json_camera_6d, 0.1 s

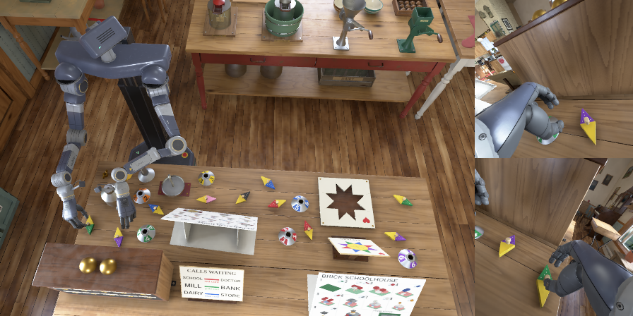R -759 313 1667, 33 64 70, 0 74 -68, 32, tips 15 23 125, 24 71 126, 6 70 125, -10 41 66, -21 39 60. L -542 309 1600, -15 76 63, -44 -62 65, 32, tips 15 -23 124, 23 -71 125, 6 -70 125, -10 -40 67, -21 -39 60. Base. Camera 1664, -1 -49 -87
{"right": {"position": [-0.759, 0.313, 1.667], "rotation": [0.944, -0.223, -0.244, -0.001, 0.737, -0.676], "gripper": 0.032, "thumb": [0.015, 0.023, 0.125], "index": [0.024, 0.071, 0.126], "middle": [0.006, 0.070, 0.125], "ring": [-0.010, 0.041, 0.066], "little": [-0.021, 0.039, 0.060]}, "left": {"position": [-0.542, 0.309, 1.600], "rotation": [-0.886, 0.173, -0.429, -0.436, -0.622, 0.650], "gripper": 0.032, "thumb": [0.015, -0.023, 0.124], "index": [0.023, -0.071, 0.125], "middle": [0.006, -0.070, 0.125], "ring": [-0.010, -0.040, 0.067], "little": [-0.021, -0.039, 0.060]}, "base": [0.000, 0.000, 0.000]}

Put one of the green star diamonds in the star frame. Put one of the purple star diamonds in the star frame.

{"right": {"position": [-0.759, 0.313, 1.667], "rotation": [0.944, -0.223, -0.244, -0.001, 0.738, -0.675], "gripper": 0.032, "thumb": [0.015, 0.023, 0.125], "index": [0.024, 0.071, 0.125], "middle": [0.006, 0.070, 0.125], "ring": [-0.010, 0.041, 0.066], "little": [-0.021, 0.039, 0.060]}, "left": {"position": [-0.576, 0.341, 1.613], "rotation": [-0.846, 0.234, -0.478, -0.514, -0.593, 0.620], "gripper": 0.033, "thumb": [0.015, -0.023, 0.124], "index": [0.023, -0.071, 0.125], "middle": [0.006, -0.070, 0.125], "ring": [-0.010, -0.040, 0.067], "little": [-0.021, -0.039, 0.060]}, "base": [0.000, 0.000, 0.000]}
